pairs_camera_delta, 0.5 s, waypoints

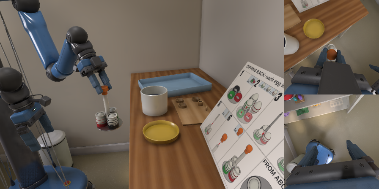R -348 152 648, 27 88 39, 3 40 -92, 94. L -145 -22 701, 46 89 -1, -67 34 -66, 32. Base. Camera 463, -7 -92 -39

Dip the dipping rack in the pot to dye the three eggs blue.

R: position x=+1 y=+1 z=+0 rotation rx=+0.0 ry=-0.1 rz=+0.1 | L: position x=+112 y=-134 z=+88 rotation rx=-1.2 ry=-14.1 rz=-5.7 grip=-31 | base forward=+1 left=+1 turn_left=+0.0
